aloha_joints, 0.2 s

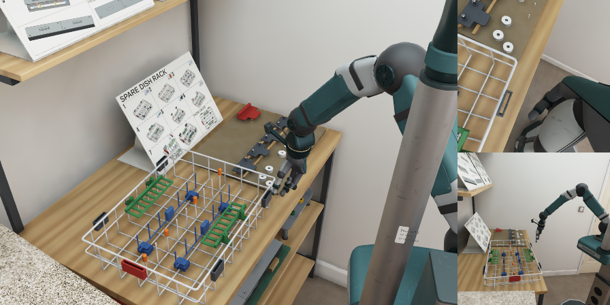R joints -43 39 101 37 79, 421 380 143, -45 39 -80, 67 -45 -59, 18, tips 15 23 124, 16 69 125, 6 43 73. Torso joints 751. Base. Camera -587 313 998, 79 17 -58, 21 -98 0
[-0.743, 0.684, 1.759, 0.639, 1.382, 0.18, 0.015, 0.023, 0.124, 0.016, 0.069, 0.125, 0.006, 0.043, 0.073, 0.751, 0.000, 0.000, 0.000]

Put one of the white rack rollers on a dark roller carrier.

[-0.715, 0.663, 1.804, 0.557, 1.247, 0.21, 0.015, 0.022, 0.124, 0.016, 0.071, 0.125, 0.006, 0.043, 0.074, 0.751, 0.000, 0.000, 0.000]
